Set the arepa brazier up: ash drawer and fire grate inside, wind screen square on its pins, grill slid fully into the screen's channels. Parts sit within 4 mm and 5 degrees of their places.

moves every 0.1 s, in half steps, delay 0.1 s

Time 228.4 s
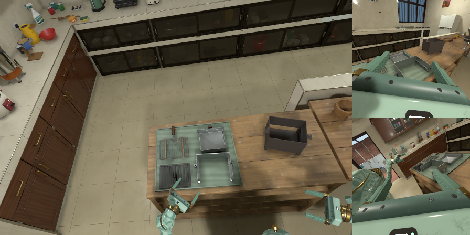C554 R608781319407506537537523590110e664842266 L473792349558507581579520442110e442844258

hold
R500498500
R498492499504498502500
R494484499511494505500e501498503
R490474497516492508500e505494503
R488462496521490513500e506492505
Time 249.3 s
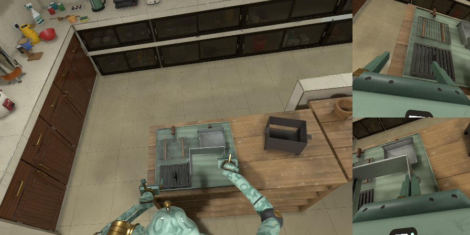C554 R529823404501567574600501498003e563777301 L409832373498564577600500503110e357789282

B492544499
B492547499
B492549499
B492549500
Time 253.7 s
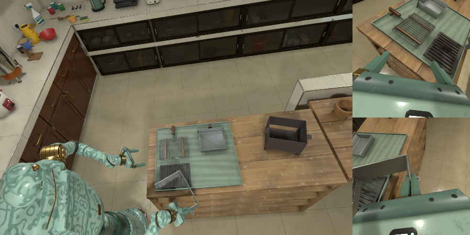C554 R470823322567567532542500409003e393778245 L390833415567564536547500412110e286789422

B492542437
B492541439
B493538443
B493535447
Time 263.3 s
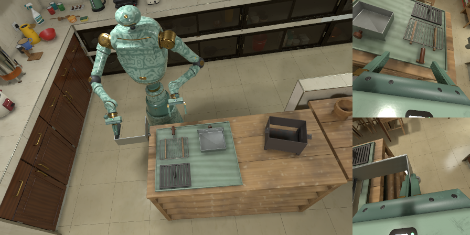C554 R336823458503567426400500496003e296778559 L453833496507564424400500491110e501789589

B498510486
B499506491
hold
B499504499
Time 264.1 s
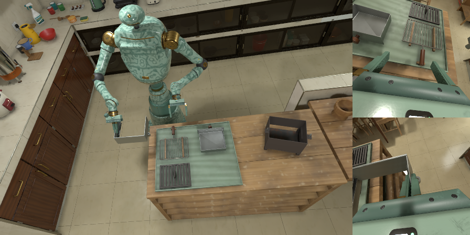C554 R337823461500567426400501501003e302777565 L456833493503564424400501496110e508789584

B491533500
B490537500
B489540500
B488543500
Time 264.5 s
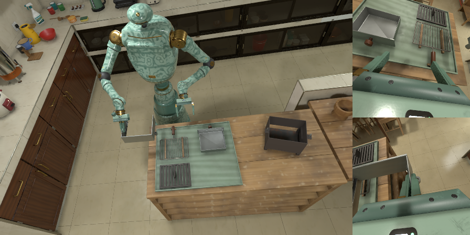C554 R351823462499567426400501501003e316778565 L470833494503564424400500496110e522789585

B487545500
B487546500
B487546500
B488544500
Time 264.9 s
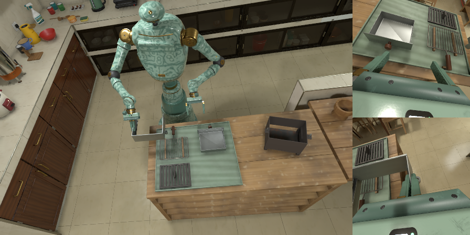C554 R371823463499567426400500501003e336778566 L490833495503564424400500496110e542789586

B488543500
B489539500
B490535500
B491531500
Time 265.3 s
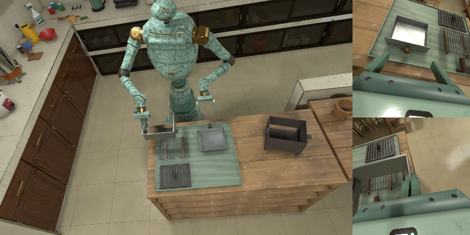C554 R391823464499567426400500501003e355778567 L510833496503564424400500496110e561789587

B493526500
B494521500
B496514500
B498507500
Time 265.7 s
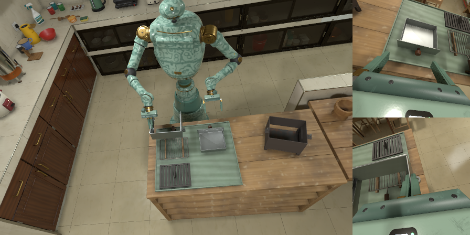C554 R403823465499567426400500501003e367778568 L522833497503564424400500496110e573789588

hold
hold
hold
hold
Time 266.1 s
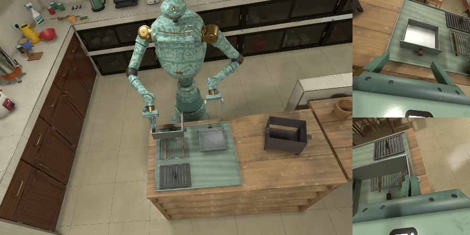C554 R404823465499567426400501501003e369778568 L523833497503564424400500496110e575789588

hold
hold
hold
L489506490500500500460
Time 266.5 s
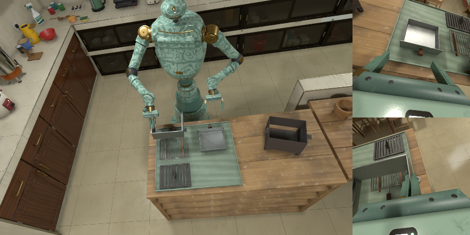C554 R404823465499567426400500501003e369778568 L523833497503564424400500496110e575789588

L477514475502502501460
L463522459504502500460
L452528449504502500474
L453528452504502500500
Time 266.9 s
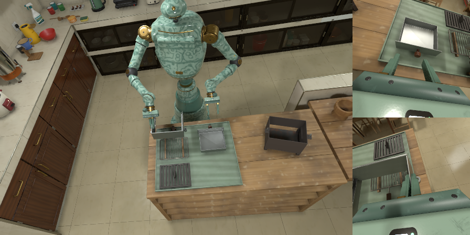C554 R404823465499567426400500501003e369778568 L519836492503566425400500497059e570793583

L460524460504502500500
R501496503 L471516470
L480510481502502501500
L491504491
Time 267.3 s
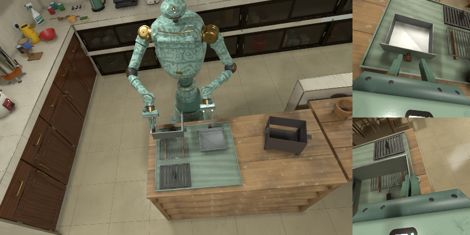C554 R404823465499567426400500501003e369778568 L510841482502568427400501498045e560797574

hold
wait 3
L502500501
hold
L501500503
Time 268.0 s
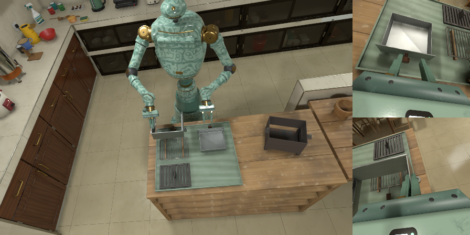C554 R404823465499567426400500501003e369778568 L509842481501568427400500499045e559797573

hold
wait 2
L509516500
L514534498500498500500
L516550495500496500500
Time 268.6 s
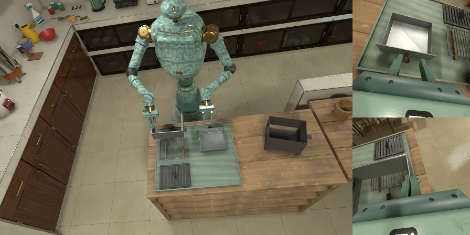C554 R404823465499567426400500501003e369777568 L509843481501568427400500498045e559797573

L512554490
L506548483
L502540479
L501530476
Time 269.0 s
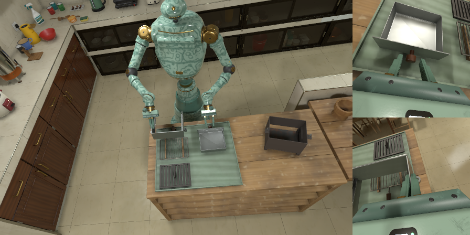C554 R404823465499567426400500501003e369778568 L512854479503568427400500497045e557798571

L501518476
L501510480
L502502487
L501500494
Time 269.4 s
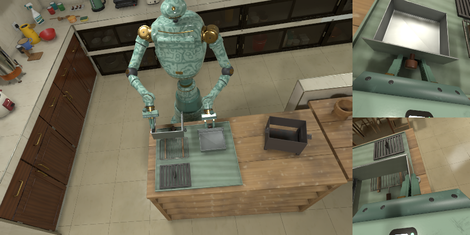C554 R404823465499567426400500501003e369777568 L512859473503568427400500497045e554798567

hold
hold
L502498501500500500460
L502498501500500500460
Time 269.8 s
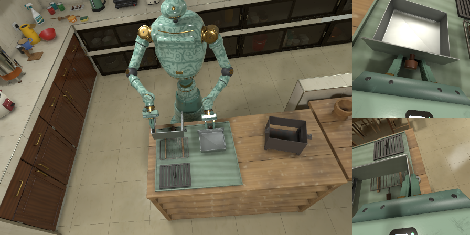C554 R404823465499567426400500501003e369778568 L512859473503568427400500497045e553798567

L500498500500500500460
L499498502500500500490
L499498502500500500490
L499498502500500500490
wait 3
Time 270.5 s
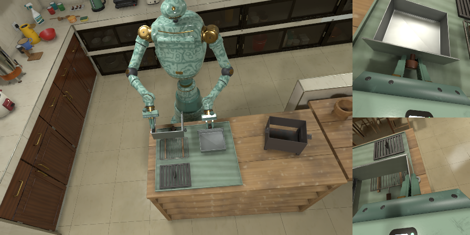C554 R404823465499567426400500501003e369778568 L512859473503568427400500496027e553798567

R491482491 L502480501
R479464478 L502458501
R466444465 L500430500
R460432455 L499406502497502501500e524490505
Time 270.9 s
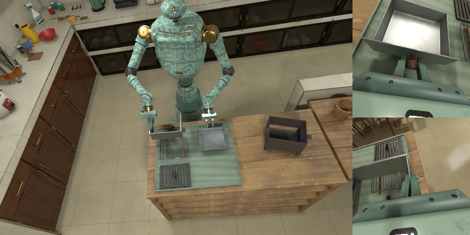C554 R401819462500567426400501501003e368775567 L512854473503569428400500497027e555797566

R460432455 L500392500497506501500
R465442462 L498388499497508501500
R475456474 L498386499497506501500
R484470483 L500386500496506500500
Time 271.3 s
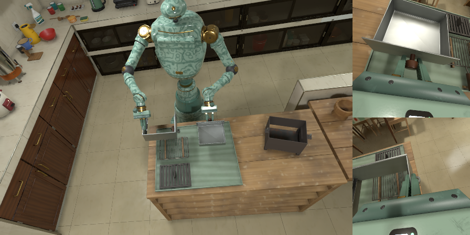C554 R393805452500567426400501501003e366765560 L512829473499569428400499501027e563793565

R492482494 L500382500496506500500
L500386500498506499500e508484475
L498392499498506499500e503486472
L498404499497506501500e501486471
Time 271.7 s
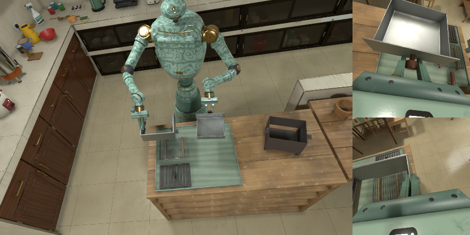C554 R391803451500567426400501501003e366764560 L512805473496569428400500506027e565789559

L500428500496504500500
L500452500496502500500
L500474500
hold
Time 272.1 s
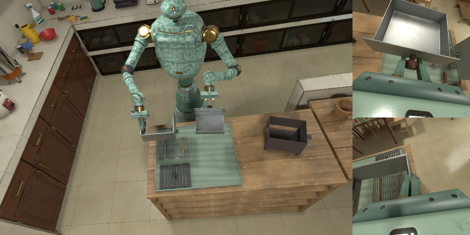C554 R392803451500567426400501501003e366764560 L511795473494569427400500508027e565787556

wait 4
R501494503
hold
hold
hold
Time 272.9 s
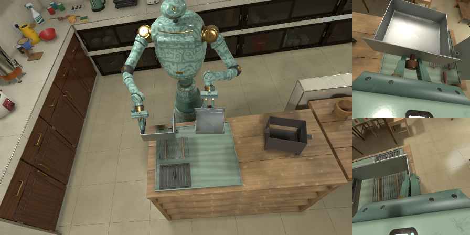C554 R392803451500567426400501501003e366764560 L511795473494568427400500508027e565787556

B500501500
B499504500
L501496503 B498509500
B498515500
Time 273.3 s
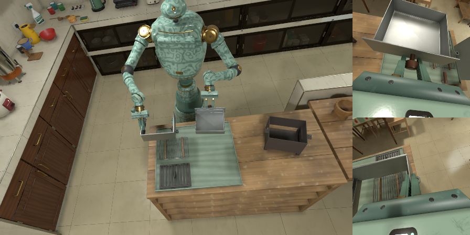C554 R392803451500567426400501501003e367764560 L512795473494569427400500508027e566787556

B497520500
B496524501
B495528501
L501496503 B495532500
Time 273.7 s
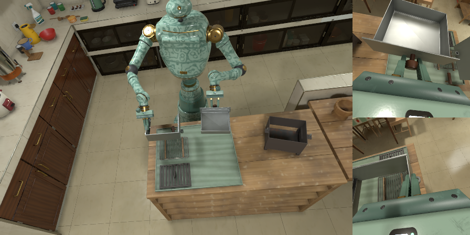C554 R402803450500567426400501501003e375764559 L522795472494569427400500508027e574787555

B494537500
B493540501
B493543501
B493546500
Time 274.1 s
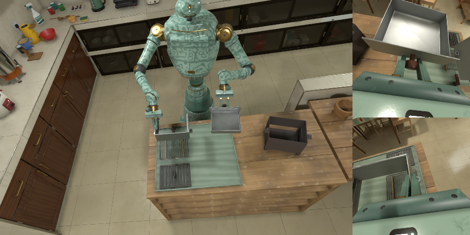C554 R418803450500567426400501501003e390764558 L538795471494569427400500508027e589787555

B492548500
B491550501
B491551501
B492553501
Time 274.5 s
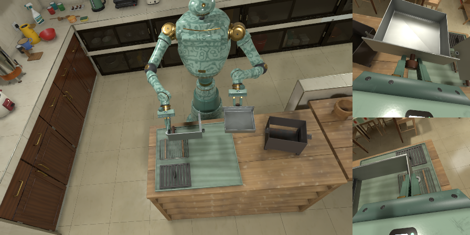C554 R440803448500567426400501501003e411764557 L560794470494569427400500508027e610787554

B491554501
B491553501
B491553500
B492552500
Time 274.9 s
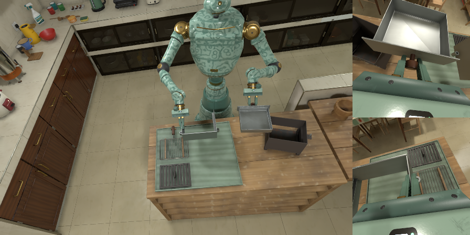C554 R464803447500567426400501500003e435764555 L584795469494569427400500508027e634787553

B492550501
B492549501
B492547501
B493544500
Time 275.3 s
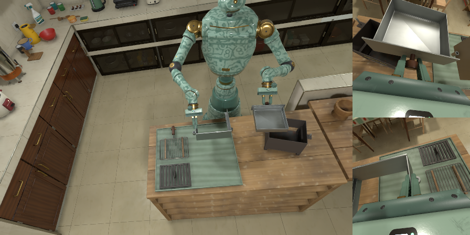C554 R486803446500567426400501500003e457764554 L606795468494569427400500507027e656787552

B493541500
B494538501
B494534501
B495529500
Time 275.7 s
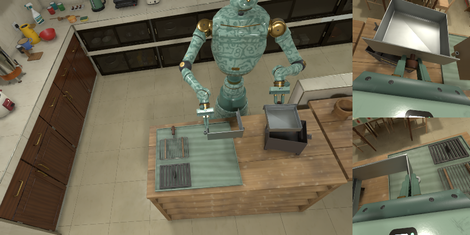C554 R504803445500567426400501500003e475764553 L624794467495568427400500507027e674787551

B496525500
B497521500
B497517500
B498511500
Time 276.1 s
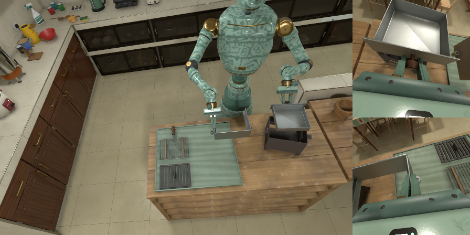C554 R514803444500567426400501500003e486764552 L634794467495568427400500507027e685787550

B499506501
hold
hold
hold
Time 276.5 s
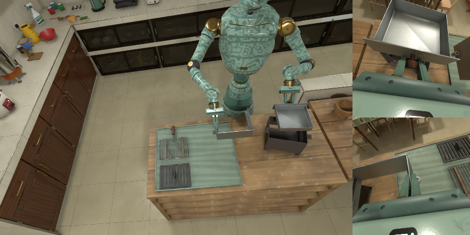C554 R517803444501567426400501500003e490764552 L636794467495568427400500507027e689787551

hold
hold
L515510514
L533524528497502501500
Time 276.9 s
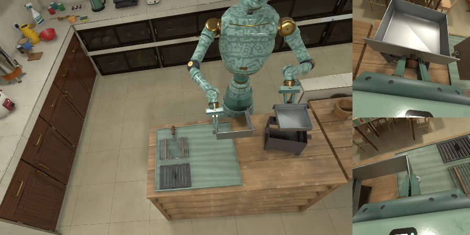C554 R517803444501567426400501500003e490764552 L636795467495568427400500507027e689787550

L553534547496502500500
L564540564493504501500e575468591
L562540576493504501500
L557536582496504500500
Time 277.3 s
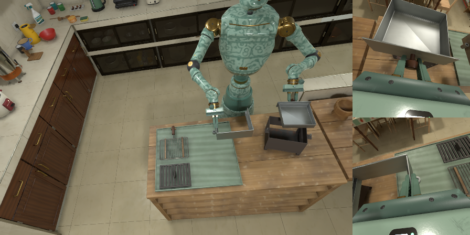C554 R517803444501567426400501500003e490764552 L648803478492566425400499510027e702782565

L547532589496504500500e556444602
L539532591493504501500e535452609
L533536595493504501500e514462615
L524544595493504501500e496474619
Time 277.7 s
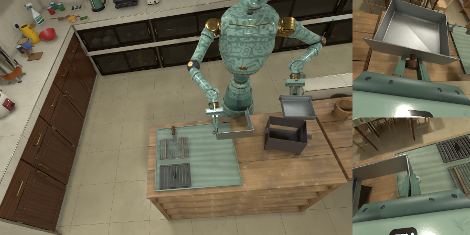C554 R516803444501567426400501500003e490764552 L658810496489562422401499513027e715771587

L511558584493504501500e475496608
L501574570493504501500e457516595
L489588548493504501500e445538569
L481600529493504501500e437554545
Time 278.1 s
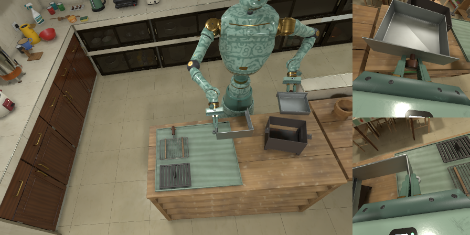C554 R517803444501567426400501500003e490764552 L660824513486558420401500517027e711769610

L479602507494504499500e434564520
L478600495496504500500e432566506
L478592487e433564495
L481580484497502501500
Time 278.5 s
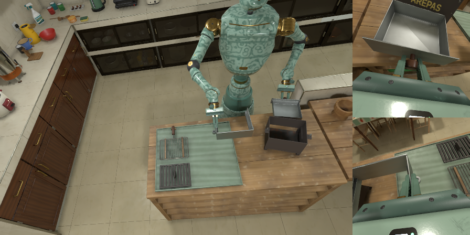C554 R517803444501567426400501500003e490764552 L655847514483555419402500520027e697781616

L488558485496502500500
L491536491
L496516496
hold
